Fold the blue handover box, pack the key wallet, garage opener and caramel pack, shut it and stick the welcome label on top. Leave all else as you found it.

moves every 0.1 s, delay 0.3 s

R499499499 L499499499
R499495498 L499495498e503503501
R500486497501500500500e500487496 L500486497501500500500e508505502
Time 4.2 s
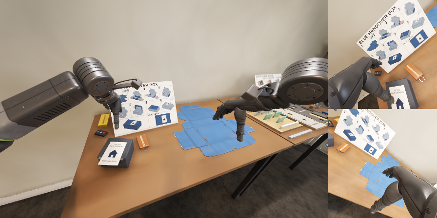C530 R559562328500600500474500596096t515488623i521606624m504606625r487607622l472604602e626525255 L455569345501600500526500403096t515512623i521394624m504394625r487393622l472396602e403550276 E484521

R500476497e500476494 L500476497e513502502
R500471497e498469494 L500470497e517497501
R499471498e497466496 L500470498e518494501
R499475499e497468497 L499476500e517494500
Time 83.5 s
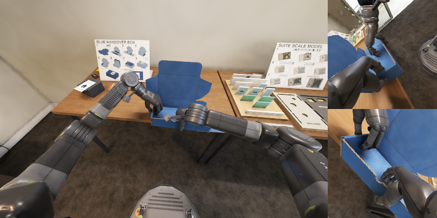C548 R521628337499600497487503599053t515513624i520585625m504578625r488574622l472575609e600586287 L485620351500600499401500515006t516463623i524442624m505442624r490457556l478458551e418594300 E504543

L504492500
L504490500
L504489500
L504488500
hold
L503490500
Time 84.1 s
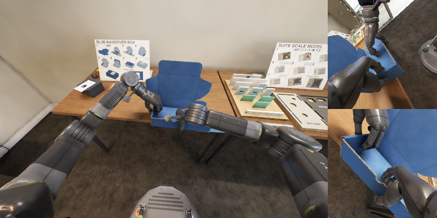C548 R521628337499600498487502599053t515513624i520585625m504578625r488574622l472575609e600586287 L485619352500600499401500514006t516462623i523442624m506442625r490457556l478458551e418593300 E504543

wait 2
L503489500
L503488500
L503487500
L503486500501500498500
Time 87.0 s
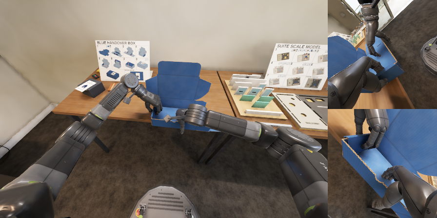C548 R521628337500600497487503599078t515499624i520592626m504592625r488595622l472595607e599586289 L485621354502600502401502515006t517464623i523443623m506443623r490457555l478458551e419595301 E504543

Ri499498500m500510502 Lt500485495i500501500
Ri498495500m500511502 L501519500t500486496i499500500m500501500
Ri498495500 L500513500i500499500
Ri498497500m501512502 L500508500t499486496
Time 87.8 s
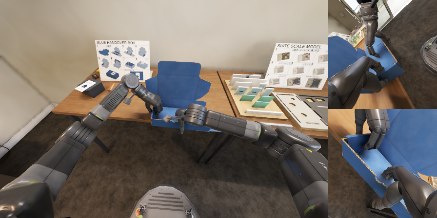C548 R521628337501600497487503599080t515499624i521595625m504591624r488595622l472595607e599586289 L486621353501600502401501515008t516466624i523442624m506443624r490457554l478458551e418595300 E504543

Rm500517502 Lt500488497
Rm500518502
Rm500518501 L502506500
Rm500519501 L503510500
Ri500501499m500519500 L503514500
Rm500520500 L502518500t501488496
Ri500501500 L502520500t500488496
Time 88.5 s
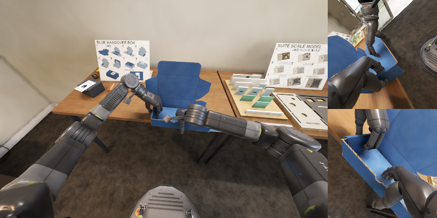C548 R521628337501600497487503599079t515499624i521594626m504592626r488595622l472595607e599586289 L486622353502600502401502514008t516466625i523442624m506443624r490457554l478458551e418595300 E504543

Rm501520499 L501522499m500501500
L501522499
hold
Rm501520499
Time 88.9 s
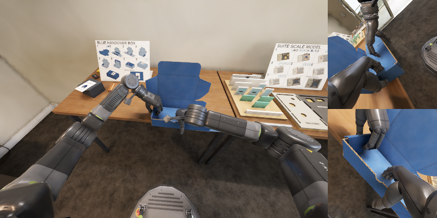C548 R521628337501600497487503599081t515499624i521595625m504593626r488595622l472595607e599586289 L486622354502600503401502515009t517467625i523442623m506444623r490457553l478458551e419596301 E504543

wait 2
Rm500521499 L500519499t500483495i499502500m499502499r500500504
L500517499t502471488i499507497m499507496r500500505l501501501
L500515499t503461481i498512495m499512493r500500504
L501512499t503461480l501500500
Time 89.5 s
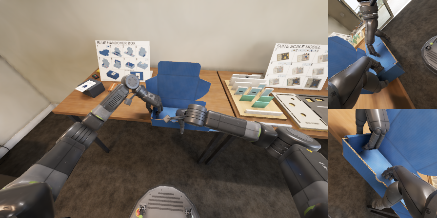C548 R521628337501600497487503599081t515499624i521595626m504594625r488595622l472595607e599586289 L486622354502600504401501515009t517468625i523443623m506444623r490457552l478458551e419596301 E504543

L501508499496500500500i498511496m499512494
L501504499
L501500499i498511495m499512493r500500503
L502497499m500513493
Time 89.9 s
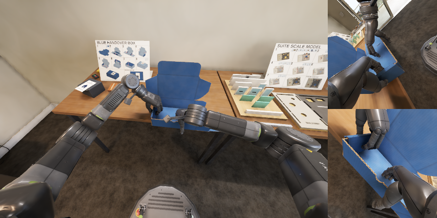C548 R521628337501600497487503599081t515499624i521595626m504595625r488595622l472595607e599586289 L486622353501600503401501515006t516466624i523445623m505445623r490457553l478458551e419595301 E504543

L502494499
L502492500
Rm501518500 L502489500
Rm501517500 L502488500
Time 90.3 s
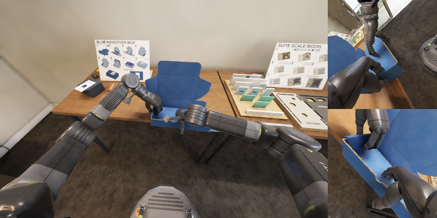C548 R521628336501600497487503599082t515499624i521595626m504596625r488595622l472595607e599586288 L486621352501600501401501515006t516465624i522444623m504445624r490457554l478458551e419595300 E504543

Ri500498500m501514500 L502490499
hold
Rm500513501
Rm500512501 L502494500
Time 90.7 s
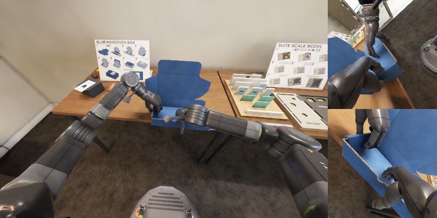C548 R521627336500600498487502599084t515499624i521596625m504599625r488595622l472595607e599586288 L485620352501600501401501515006t516465624i522444624m503445624r490457554l478458551e419594300 E504543

Ri500498500 Lt504464481i499513494m502514491
Ri500498500m500511501 L502493500499500497500
Ri500498500 L501493500498500495500
Ri500498500m500511502 L501493500498500492500t504463481m496512493
Rm500510502 L501492500498500491500
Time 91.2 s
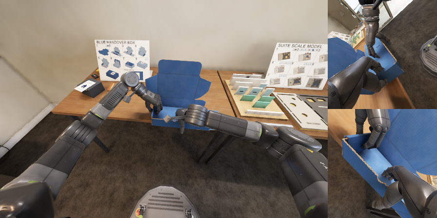C548 R521627337500600498487502599083t515499624i521595625m504598625r488595622l472595607e599586288 L486620352502600501401502515005t516466624i523445623m509446623r490457555l478458551e419594300 E504543

L501492500498500492500
Ri500501500m500509502 L501493500498499493500
L501494500498499494500
Rm500509502
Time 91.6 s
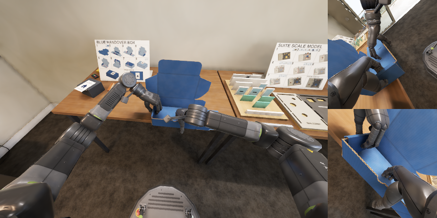C548 R521627337500600499487501599081t515499624i521593625m504597625r488595622l472595607e599586288 L486619352511599499402511516006t516467625i523445623m508446623r490456556l478458551e418596299 E504543

Rm500509502 Lt505461480i498510495
Rm500508502
hold
hold
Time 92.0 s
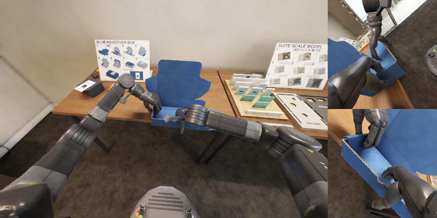C548 R521627337500600499487501599082t515499624i521594625m504596625r488595622l472595607e599586288 L486619352514599498402514515006t516467625i523445623m508446623r490456556l478458551e418597298 E504543

Rm500507502 L501497500499499500500
L501500500500499502500
L501502500500500505500
Rm500506501 L502503500501500507500
L502505500501499507500
L502507500500499506500
Rm500504502 L501511500
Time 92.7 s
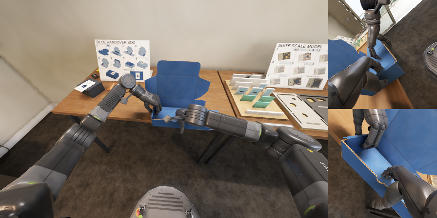C548 R521628337500600498487502599082t515499624i521594625m504597625r488595622l472595607e599586288 L486621352507600500401507515005t516466624i523445623m508446623r490457555l478458551e418596299 E504543

L501514500499500502500
Rm500502502 L501514500
Rm501501502
Rm501500502
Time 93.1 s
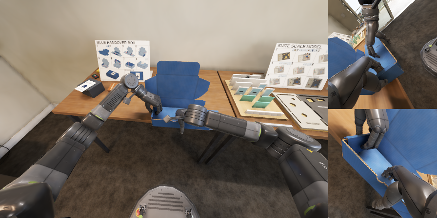C548 R521628337500600498487502599083t515499624i521594625m504599625r488595622l472595607e599586288 L486622353503600501401503515005t516466624i523446622m508446622r490457555l478458551e419596300 E504543

Rm501499502 L500514500
hold
Rm501498502 L500515500t503468485i499506498m498508497
Rm500497502 L500517500t502473489i499504499m498505498
L501519500t501477491i500502500m498503499
Rm500496502 L501521500t501480493i500501500m499502500
L500523500t501482494i500501500m500501500
Rm501495502 L500523500t500483494i499500500
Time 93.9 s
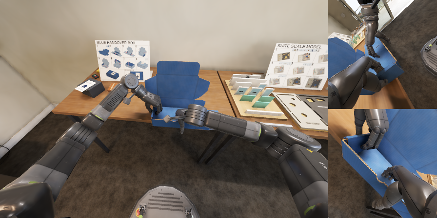C548 R521628337500600498487502599083t515499624i521594625m504598625r488595622l472595607e599586289 L486622353503600502401503515006t516466625i523445623m506446622r490457554l478458551e419596300 E504543

Rm501494502 L500521500t500484495i500499500
Rm501493502 L499515500m499500500
L499510499t499485495
Rm500493502 L500505500
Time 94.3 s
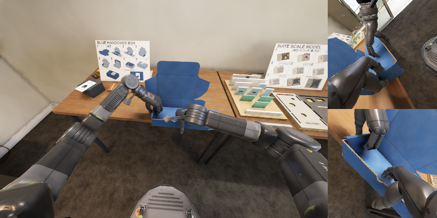C548 R521628338500600498487502599082t515499624i521594625m504598625r488595622l472595607e599586289 L486622353502600503401502515007t517467624i522444623m506446623r490457553l478458551e419596301 E504543

Rm500493502 L500502500t500486496m501500500
hold
Lt500487496
Rm500493503 Lm500502499
